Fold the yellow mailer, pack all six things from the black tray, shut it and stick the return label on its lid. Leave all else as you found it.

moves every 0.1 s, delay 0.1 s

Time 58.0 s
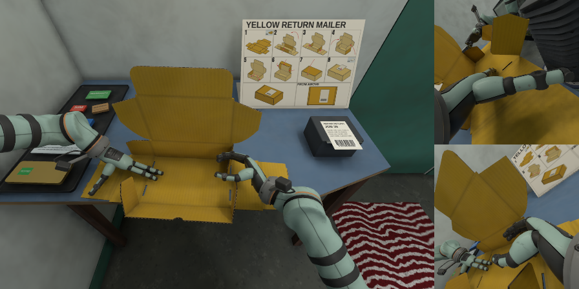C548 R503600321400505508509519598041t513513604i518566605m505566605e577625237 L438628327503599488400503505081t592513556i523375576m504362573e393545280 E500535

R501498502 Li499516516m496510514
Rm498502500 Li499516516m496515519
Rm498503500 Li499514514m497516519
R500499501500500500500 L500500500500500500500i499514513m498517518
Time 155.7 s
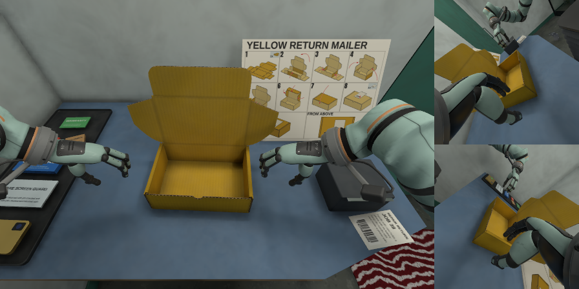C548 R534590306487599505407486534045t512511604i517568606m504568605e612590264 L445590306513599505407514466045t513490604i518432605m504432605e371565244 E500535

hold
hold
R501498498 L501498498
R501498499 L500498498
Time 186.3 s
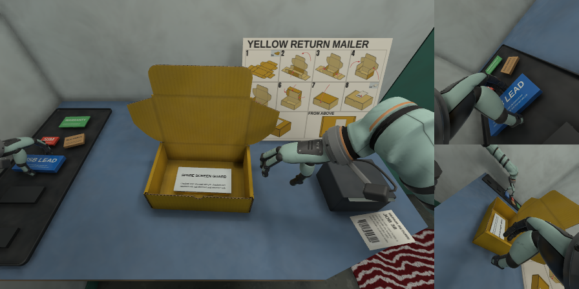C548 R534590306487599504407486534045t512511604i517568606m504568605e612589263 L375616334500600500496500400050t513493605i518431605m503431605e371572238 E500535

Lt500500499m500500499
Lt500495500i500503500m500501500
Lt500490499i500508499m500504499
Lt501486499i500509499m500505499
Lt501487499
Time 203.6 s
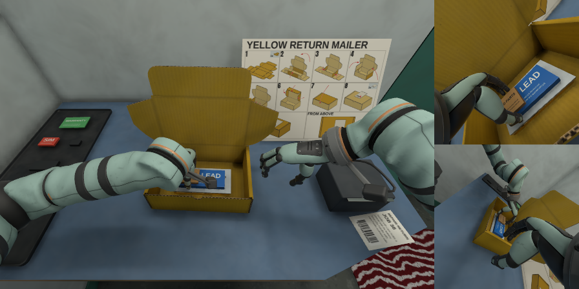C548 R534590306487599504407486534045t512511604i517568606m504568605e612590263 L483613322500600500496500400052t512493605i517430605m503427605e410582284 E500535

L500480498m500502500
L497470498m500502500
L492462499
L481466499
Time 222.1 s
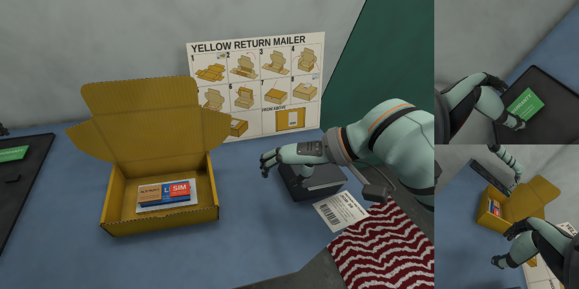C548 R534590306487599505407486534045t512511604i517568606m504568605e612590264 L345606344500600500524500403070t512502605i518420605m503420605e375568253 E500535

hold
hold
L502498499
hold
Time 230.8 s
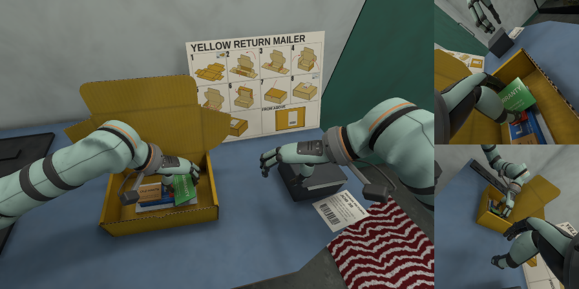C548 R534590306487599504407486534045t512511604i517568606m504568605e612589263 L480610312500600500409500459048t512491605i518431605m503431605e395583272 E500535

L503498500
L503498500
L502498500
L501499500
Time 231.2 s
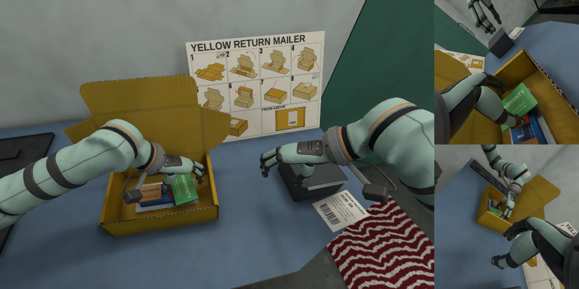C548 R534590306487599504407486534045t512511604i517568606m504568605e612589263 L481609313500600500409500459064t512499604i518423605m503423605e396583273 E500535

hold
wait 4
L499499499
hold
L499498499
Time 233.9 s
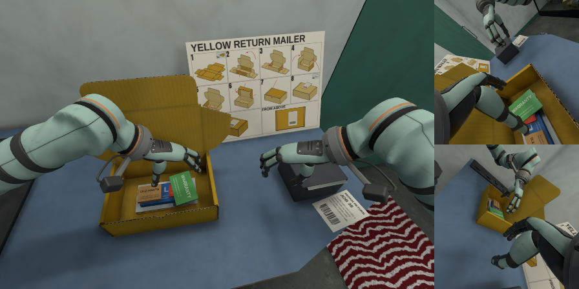C548 R534590306487599504407486534045t512511604i517568606m504568605e612590263 L479595310500600500409500459081t513510603i518411604m503411606e392572275 E500535

R500498499 L500498499
R500494499e507485499 L500494499e500492500
R500487498e514467497 L500487498e498478498
R500479497501500500500e513457494 L500479497501500500500e498468495
R500475497e510454494 L499475497e499465494
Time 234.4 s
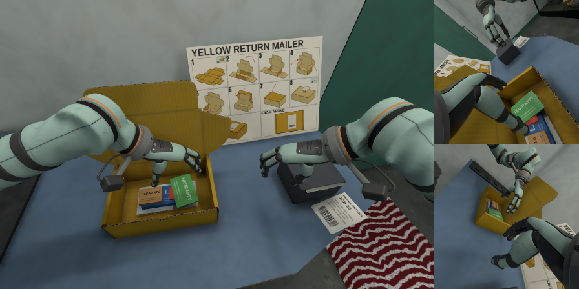C547 R534590308487599505407486534045t512511604i517568606m504568605e617582265 L479595312500600501409500459081t513510603i518411604m503411606e391568276 E500535

R500473498e507456495 L499473498e500465495
R500475500e504462496 L500475500e502469496
R500478501e501468496 L500478501e502472495
R500480500e500471495 L500480500e502474495
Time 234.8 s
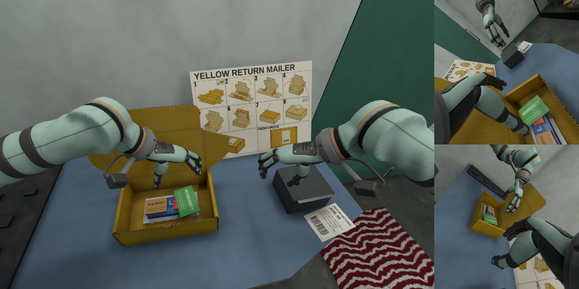C544 R534591315487599505407486534045t512511604i517568606m504568605e619576269 L479596319500600501409501459081t513510603i518411604m503411606e391565281 E500535

R500479499e501470495 L500479499e502474495
R500478498e500471496 L500478499e502475496
R500480499e499474497 L500480498e502477496
R499480499e499474497 L500481499e502478496
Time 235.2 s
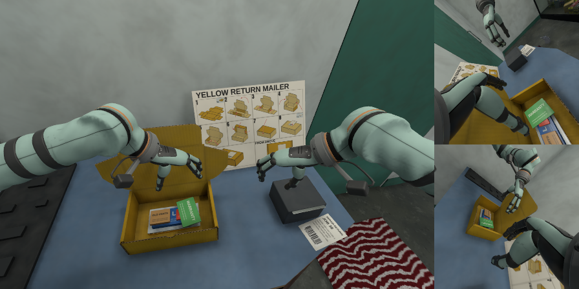C541 R534593320487599505407486534045t512511604i517568606m504568605e619573273 L479598324500600501409501459081t513510603i518411604m503411606e392565284 E500535

R499480500e499473497 L500480500e502476496
R500480500e499473497 L499480500e502475496
R500482499e499474497 L499483499e502477497
R500487499e499478497 L500487499e503481497
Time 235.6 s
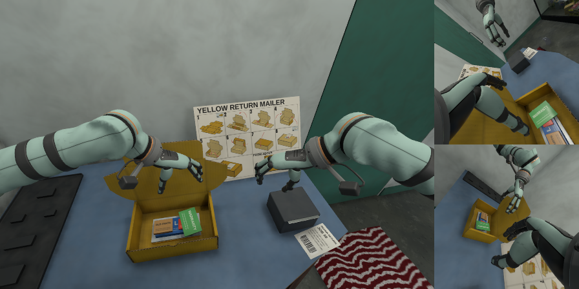C539 R534595325487599505407486534045t512511604i517568606m504568605e619572276 L478600329500600501409501459081t513510603i518411604m503411606e392564286 E500535

Re499486498 L500493499499500500500e502489499
hold
R500499500499500500500
L500498500
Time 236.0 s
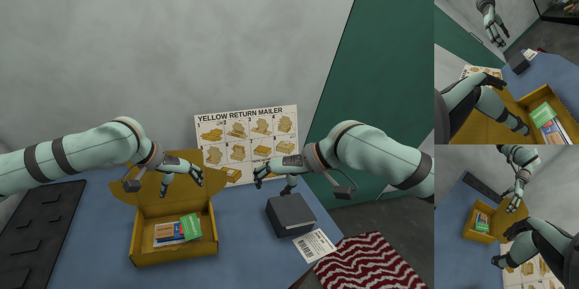C539 R534598326487599504407486534045t512511604i517568606m504568605e619571276 L478603331500600500409500459081t513510603i518411604m503411606e393565288 E500535

hold
hold
B498499507
B493498523
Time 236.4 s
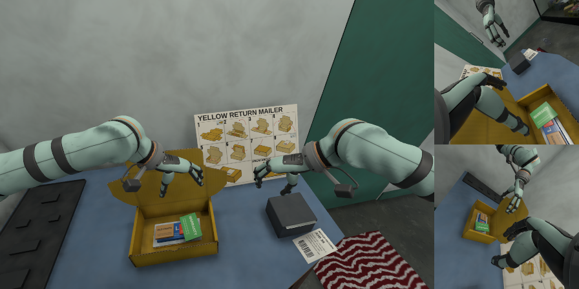C539 R534598326487599504407486534045t512511604i517568606m504568605e619571276 L479603330500600500409500459081t513510603i518411604m503411606e393565287 E500535

B487497539
B485496547
B486496544
B490497531
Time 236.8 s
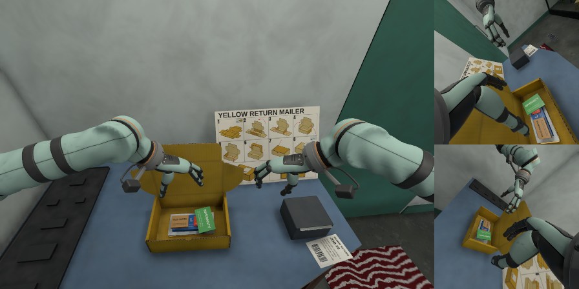C539 R534597326487599504407486534045t512511604i517568606m504568605e620571277 L479602330500600500409500459081t513510603i518411604m503411606e393565288 E500535

B495499514
hold
L500500503
hold
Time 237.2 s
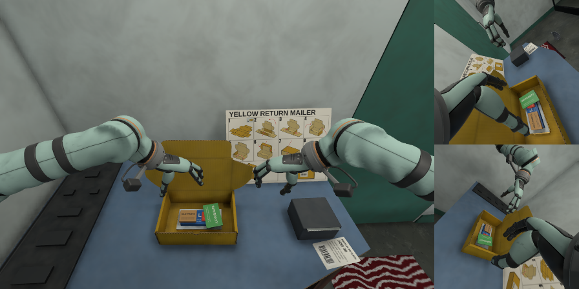C539 R534598327487599504407486534045t512511604i517568606m504568605e619571276 L478603331500600499409500459081t513511603i518411604m503411606e393565287 E500535

hold
R499498498501499500500t500499500 L498497497501501500500t500497501i500501500
R495500508502493498500 L493498506502507501500t500490501i500506501m500506499
R490502519504488496500 L487500517504514502500t500485501i500511501m500511500
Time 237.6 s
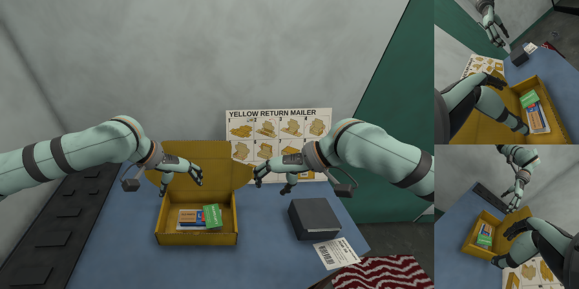C539 R533598329488599505405487529046t512510604i517568606m504568605e617572279 L477602332500600501407500463081t513507604i518415606m503412606e393565288 E500535

R488503524505485495500 L483501522505517502500t500487500i500510500m500511500
R488503524506484495500 L482500521505517502500t499489500m500512500
R488503523506485495500 L483499519505517503500t499495500i500507499m500511500
R489502521506485495500 L483498518506517503500t500494500i500501500m500501500
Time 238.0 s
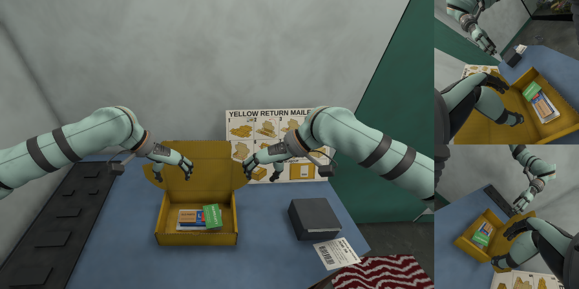C539 R528600339493599510400493505046t512510604i517568606m504568605e607573288 L470603341498600509401499489054t512493605i518426606m503427605e395566288 E500535

R489501521506485495500 L484498518506517502500t501480497i499510499m500504499
R489502522506485495500 L484499519505517502500t500498500i500503500m500503500
R489503523506485495500 L483499520505517503500t500492499i500507499m500506499
R489503523506485495500 L483499521506517503500t500509501i500499500m500502500
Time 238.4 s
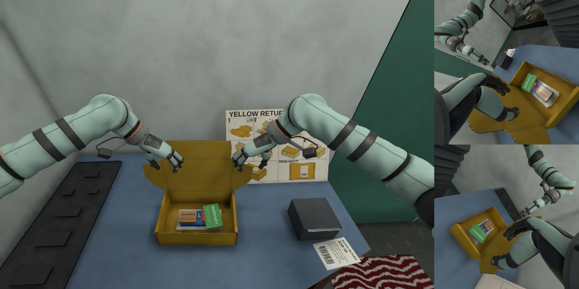C539 R523602350497598517402501481046t512510604i517568606m504568605e594572297 L462603351498598517401496515039t513484604i518432605m503431605e399567291 E500535

R489502522507485495500 L484499520506517503500i500499500
R489503521506486495500 L484500518505516503500
R492507516505489496500 L487504514504513503500t500503500
R494513511504492497500 L491511510503510502500
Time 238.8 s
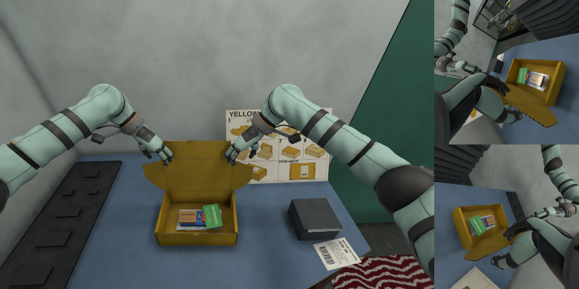C539 R519605360499597524409509460046t512510604i517568606m504568605e581570302 L455605359500597524408491538046t513490605i518432605m503432605e405567295 E500535

R497520505503496499500 L496518504502505501500
R500524500 L500524500
R501526498501500500500 L501526499501500501500
R501524498500501500500 L501524498501499500500
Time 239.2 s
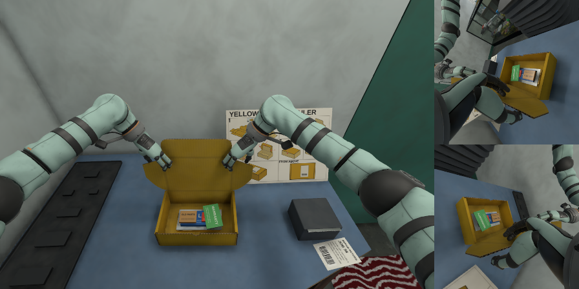C539 R518615361499596526410511457046t512510604i517568606m504568605e577576302 L454615361501597526410489542046t513490605i518432605m503431605e407572295 E500535

R500516497500507501500 L501515496500493498500m501500501
R499506495501512503500 L502506495500487497500
R499499494501515505500 L502501494501484496500
R499498494500517505500t501501500m499500500 L502499494501483495500t501499500m499501500
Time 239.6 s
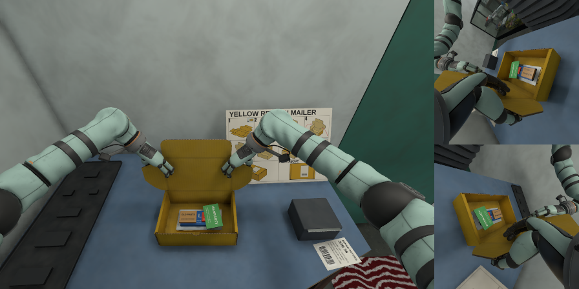C539 R517620360500596527404508472046t512509604i517568606m504569605e582581299 L454620360500596526404493527047t512491604i518432605m505431606e403577291 E500535

R498498495500518505500 L503498495500482495500
R498498496500517505500t502501500 L503498496500483495500
R499497497500510503500 L502498497500489497500t502498500
Lt503498500m498500499
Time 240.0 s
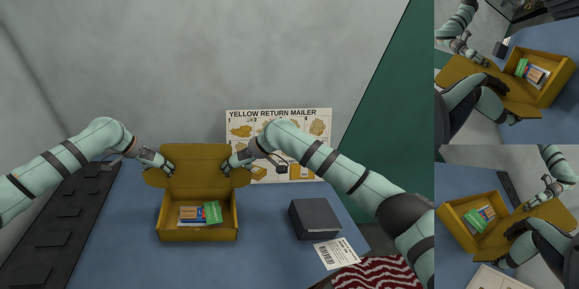C539 R516620358500596526400502494046t512510604i517568606m504568605e587583296 L455620358500597526400498506047t511491604i518432605m505432606e398578287 E500535

L501498499501499499500
hold
Rt503501501m499501501 Lm498500500
hold
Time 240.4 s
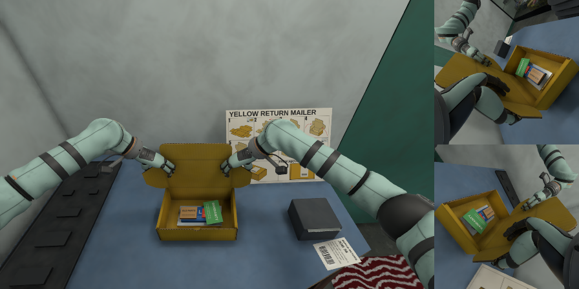C539 R516620358500596526400502494046t512510604i517568606m504568605e587583296 L455620358500597526400499505046t512490604i518432605m504432605e398579287 E500535

R500498498500502501500t502501500i501497500m499498500 Li500503500m499502500
R501498498501507502500t500499500i501495500m500495500 L500497498501493498500t501500500i500505500m499505500
R502498498501512503500m500494500 L500497496501487497500i500505500m500505500
R501497496501515504500i500494500 L500497495501484496500i500505500m500505500
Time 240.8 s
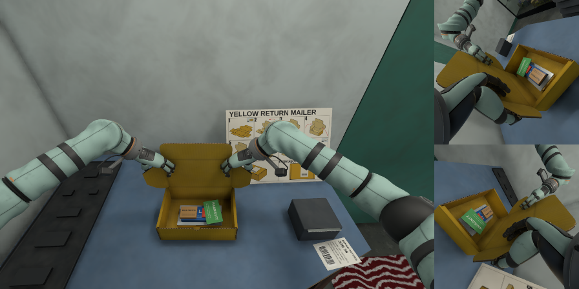C539 R517620358500596527400499503044t512509605i518564606m504566606e589584295 L455620357500596526400501496043t512490604i518436605m504434605e396579285 E500535

R501497495500516504500i500494500m499494499 L500497495501483495500i500505500m500505500
R501498494500517505500i500494500m499493499 L501498494500483495500i500505500m499505500
R500498494500518505500i500494500 L501498494500483495500i500505500m499505500
R499498494500518505500i500494500m499495500 L502498494500482495500i500505500m499505500
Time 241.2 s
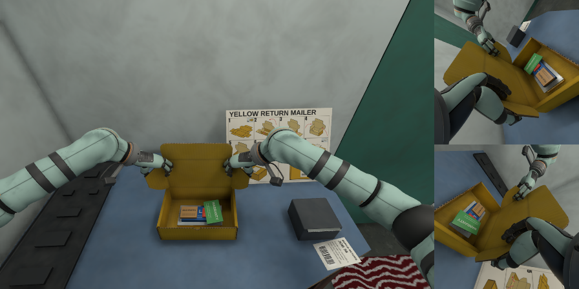C539 R517619356500596526404492528037t511508605i518557606m504559605e594586292 L455619356500596527405508470037t512490604i518441605m504439605e391580280 E500535

R499498493501517505500i500494500m500495500 L502498493501482495500i500505500m500505500
R498499493500517505500i500494500m500495500 L503498492501483495500i500505500m500505500
R497498492500516504500i500494500m500495500 L504498492500485496500i500505500m500505500
R496498492500510503500i500494500m500495500 L505499492500490497500i500505500m500505500e498501497
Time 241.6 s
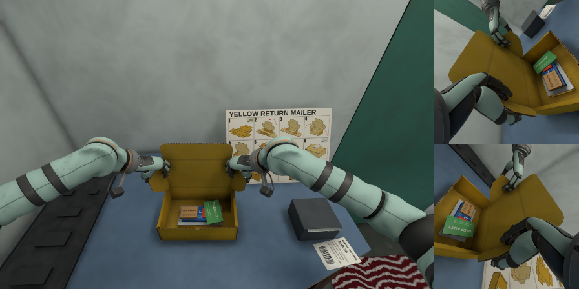C539 R516619354500596527415486551031t511508605i518550606m504554605e595590289 L456619353500596527416514447031t512490604i518447605m504446605e388580276 E500535

R496499492500504501500i500494500m500495500 L505499492i500505500m500505500
R496499492i500493500m500494500 L505499493i500505500m500505500
R495499493m500494500 L505499493500499500500i500505500m500505500
R495499495m500494500 L505499494i500506500m500505500
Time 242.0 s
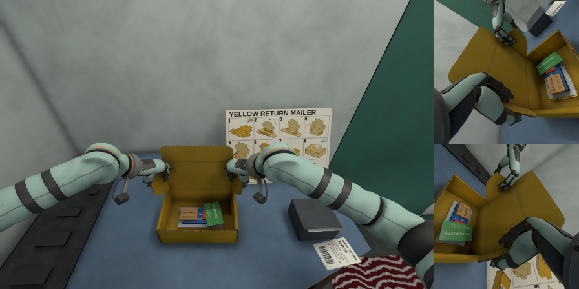C539 R514619351500596527417485554025t511507605i518543606m504547606e594591288 L458619350500596527419516444026t511491604i518453606m504452606e387581275 E500535

R496498495m500494500 L505498496i500505500m500505500
R497498497t502509500i499496499m500499499 L505498497t501496500
R497499498t502514499i499494498m500499498 L504498498500501500500t502491500i500504498m500501499
R496498499500497500500t502518497i499492496m500499497 L505499498500503501500t502485499i499506497m500501498
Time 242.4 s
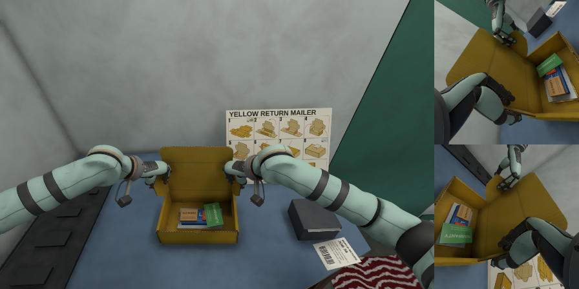C539 R512619350500596527417485554016t512512605i517537604m504543605e593592289 L460619350500596527418516444019t511489604i518459605m504456605e387581276 E500535

R494498499500495499500t502514498 L506499499500505501500t502483498i499507496m500502498
Rt501514497i499495497m500494499 L505499499t502487498i500504498
R499500498502499500500t501508499i500499500m500496501 L502500498501501501500t502489498i500505498m500505499
R501505490507498499500t501505500 L500504491506502501500t501491498i500504499
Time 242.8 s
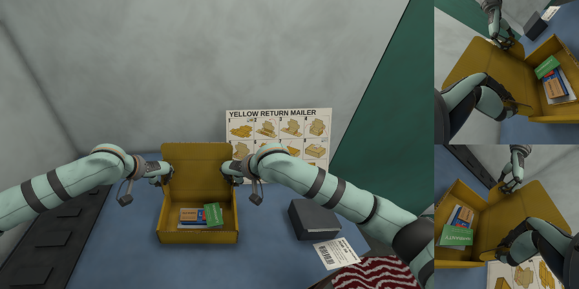C539 R510619350500596528415485550002t512521603i517532601m504540604e593591289 L462619349500596527416515448003t512476603i517465602m504458604e388581277 E500535

R503510483511497498500t502507499i499498499m500497499 L500509483510503501500t501493499
R502512482513495498500t503508498i499497498 L499512482511505502500t501492498i499504499m500504499
R501512484513493497500t503509498m500496498 L499512484510508503500t502492498
R500512486513491495500t503511498i499496498m501494498 L500511487509510505500t503489498i499505498m500507499
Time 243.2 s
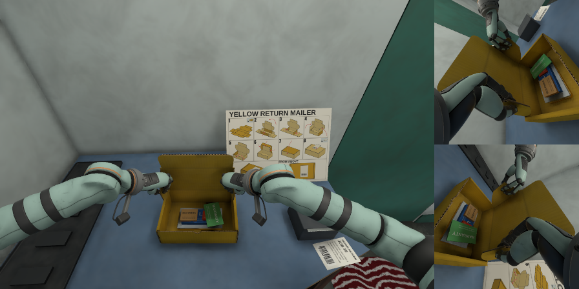C539 R511624344500589545411480540001t511522604i517532601m503539604e597598283 L461624343500591542411519458001t511476603i517466602m503460604e385586270 E500535

R500511488513490494500 L501510489509510506500
R501510489512490494500 L500510490508510506500t503488497
R501511490512490494500 L500510491507510506500
R500511491512491493500t503511497m499496498 L500510491508510506500
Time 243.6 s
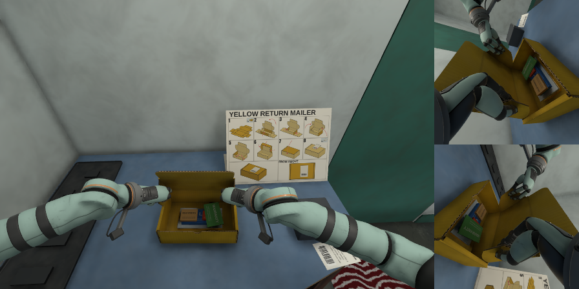C539 R511628340500579561404483522000t512522604i517532602m505537604e600601278 L461628339499585553404515475000t512477604i516467602m502463605e383586266 E500535

R500510492512492493500 L500510492508509506500
R500510492513492493500 L500510492508508505500t502488497i500503498m501503498
R500510493513493493500 L501509493508508505500t502487497i500504498
R500509493513495494500 L501508494508506505500
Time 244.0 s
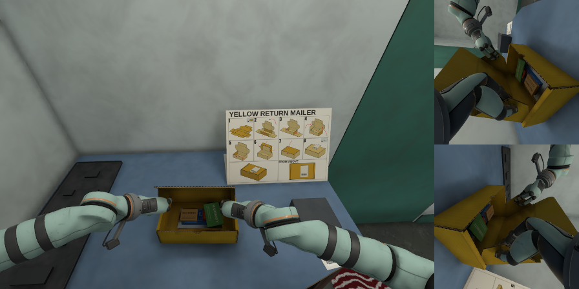C539 R511633337500566575401491508000t513522604i517532602m504536604e601604274 L461633336500577564401508489000t512477604i517466602m503464604e382588263 E500535

R500508494513496496500t502510498m500499500 L501506495508505504500t502489497i500503498m501501499
R500504496508497498500t502512497m500498499 L501503496506503502500t501491498i500502499
R500501498503499499500 Lt501489497i500503498
Lt501490498i501503499
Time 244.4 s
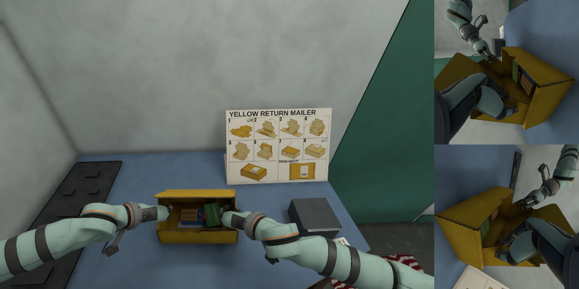C539 R511635336499556583400494503000t513522604i517532602m504535604e601607270 L461635335500571570400505494000t512477604i516466602m504464604e382590261 E500535

Lt501491498
Lt501493498i500502499m500500501
Lt500498499i499501499m500501500
Lt500501500i499500500m500500499
Lt500501500i499499501m500498499
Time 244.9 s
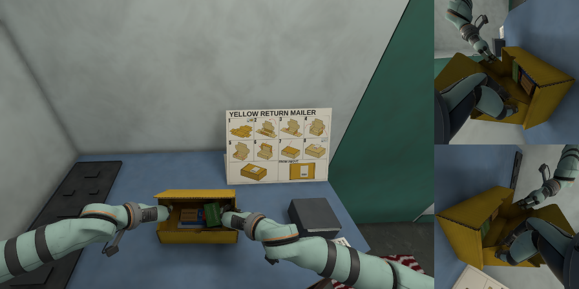C539 R511635336499556583400494503000t513522604i517532602m504535604e601607270 L461635335500572570400505494001t512478604i517466602m504464604e382590261 E500535

Lt500501500i499497501m500497500
L500499499t500501499i499496501m500496500
Lt500504500i499490502m500492501
Lt501509500i500478503m500481501
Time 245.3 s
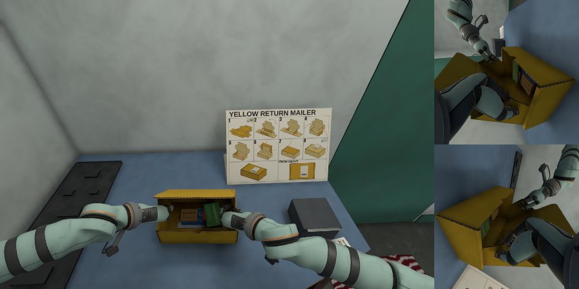C539 R511635336499556583400494503000t513522604i517532602m504535604e601607270 L461635335500572570400505494005t512481604i516466602m504461603e382590261 E500535

Lt501514500i501472503m500478502
Lt500515500i501475501m500478501
Li502480499m500483500
Lt500504500i501488499m500490500
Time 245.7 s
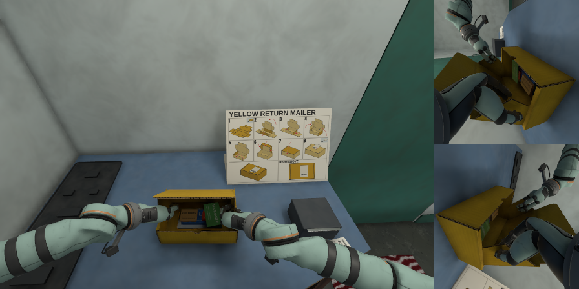C539 R511635336499556583400494503000t513522604i517532602m504535604e601607270 L461635335500572570400505494046t513495604i516438606m504436605e382590261 E500535

Lt500499500
Lt500497500
Lt500496500
L500498497
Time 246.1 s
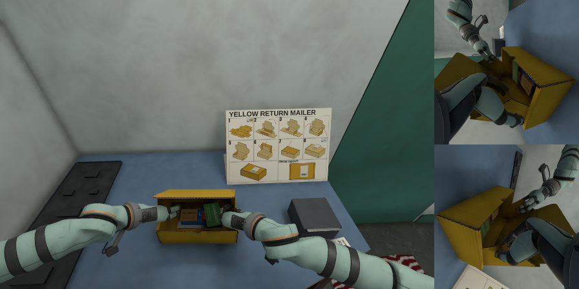C539 R511635336499556583400494503000t513522604i517532602m504535604e601607270 L461635335500572570400505494053t513495604i517429605m504429605e382590261 E500535

L500497493
L500496485
Ri499495497 L499495479t500499500
R501499499503500500500 L493494480499500500500
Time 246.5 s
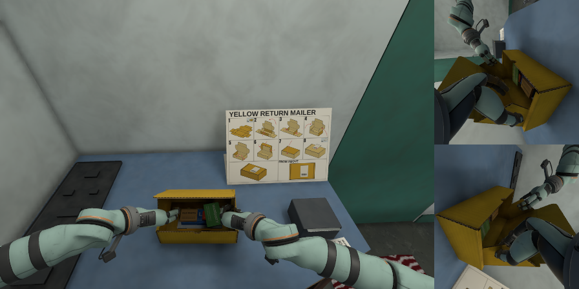C539 R511635336499556583400494503000t513522604i517533602m504535604e601607270 L461634330500572570400505494052t513493604i517429605m504429605e380591257 E500535

R501500499507500500500 L485493484497500500500
R501500500511500500500 L474493491495500500500
R502501501514500501500 L466493497493500500500
R502501501516501501500 L471490499491500500500
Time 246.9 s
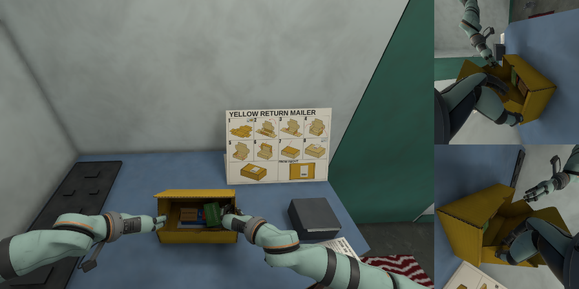C539 R511635336499543590400494502000t513523604i516533602m503536604e600613263 L451631325500576565400505494051t513493604i517429605m504429605e373577253 E500535

R502501501517501500500t501510498m501497498 L483487499489499500500
R503502501517500500500 L496483498487498500500
R503502501516500500500 L505480496484497500500
R503501501516500500500 L510479495483497500500
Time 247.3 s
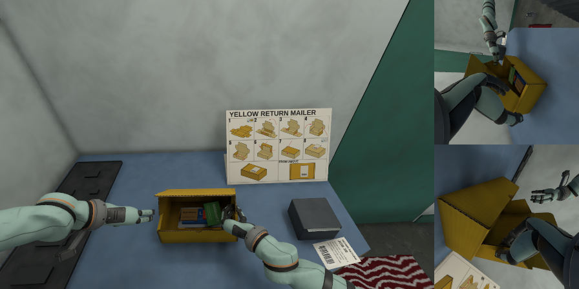C539 R512635337499520598400493500000t512523604i516533602m505536604e594622251 L447625324499588548401504490051t513493604i517429605m504429605e372563258 E500535

R503501500517500501500 L512479495484498499500
R503502500515501500500 L512480495485498499500
R503502499511501499500 L512480495484497499500
R503501499506501500500 L512480495484497499500
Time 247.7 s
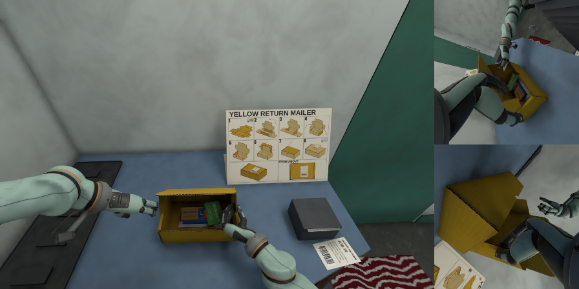C539 R512635338499499600400493499000t512523604i516534602m505536604e579630235 L452617321499597526401503485051t513493604i517429605m504429605e375558264 E500535

L513480495484497500500
R502500500501500500500 L513481496485497500500
L513481496485498499500
L512480495484498499500
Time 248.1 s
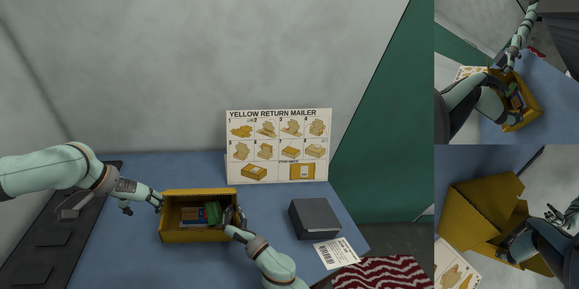C539 R512635338499497600400493499000t512523604i516534602m505536604e576631233 L457609319499600502402500481051t513493604i517429605m504429605e378555271 E500535

L512481495485497500500
L512483496485497500500
L513484496485498500500
L514486497485498500500
